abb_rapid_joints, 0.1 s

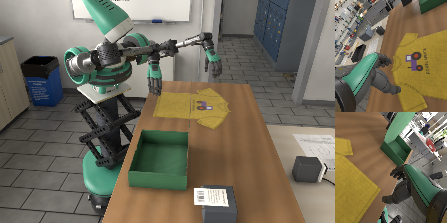R joints 126 3 -96 108 -90 109 -38, 386 58 960, 0 0 -100, 74 -67 0, 70, tips 15 4 125, 21 89 126, 4 90 125, -12 90 122, -28 92 108. L joints 6 78 28 106 92 -78 -13, 480 425 976, 0 0 -100, -91 42 0, 80, tips 15 0 124, 21 -94 126, 4 -94 125, -12 -95 122, -28 -95 107. Torso joints 179. Base. Camera 1326 -934 1597, -57 66 -49, 75 66 1
T_ROB_R: MoveAbsJ [126.3,3.1,-95.6,108.3,-89.8,108.9,-37.6], vmax, fine, tool0;
T_ROB_R: g_MoveTo 70.4;
T_ROB_R: Set_thumb [15.3,4.2,124.8];
T_ROB_R: Set_index [21.0,89.5,125.5];
T_ROB_R: Set_middle [4.1,89.6,125.3];
T_ROB_R: Set_ring [-12.3,90.1,121.6];
T_ROB_R: Set_little [-27.8,91.8,108.2];
T_ROB_L: MoveAbsJ [6.1,77.9,28.2,106.1,92.0,-78.1,-12.9], vmax, fine, tool0;
T_ROB_L: g_MoveTo 79.7;
T_ROB_L: Set_thumb [15.0,0.5,124.2];
T_ROB_L: Set_index [21.0,-93.9,125.7];
T_ROB_L: Set_middle [4.1,-94.5,125.2];
T_ROB_L: Set_ring [-12.3,-95.1,121.5];
T_ROB_L: Set_little [-27.5,-95.3,106.9];
Set_torso [178.5];
Set_base [0.0,0.0,0.0];

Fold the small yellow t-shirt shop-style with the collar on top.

T_ROB_R: MoveAbsJ [126.3,3.1,-95.5,108.4,-89.8,108.9,-37.6], vmax, fine, tool0;
T_ROB_R: Set_thumb [15.4,3.8,124.8];
T_ROB_R: Set_index [20.9,89.7,125.5];
T_ROB_R: Set_middle [4.1,89.0,125.2];
T_ROB_R: Set_ring [-12.4,90.2,121.6];
T_ROB_R: Set_little [-27.9,92.8,108.4];
T_ROB_L: MoveAbsJ [6.1,77.8,28.2,106.2,91.9,-78.2,-12.9], vmax, fine, tool0;
T_ROB_L: g_MoveTo 79.9;
T_ROB_L: Set_thumb [15.1,0.8,124.1];
T_ROB_L: Set_index [21.0,-94.0,125.7];
T_ROB_L: Set_middle [4.1,-94.7,125.2];
T_ROB_L: Set_ring [-12.3,-95.3,121.5];
T_ROB_L: Set_little [-27.4,-95.5,107.2];
Set_base [-5.9,19.4,-0.7];
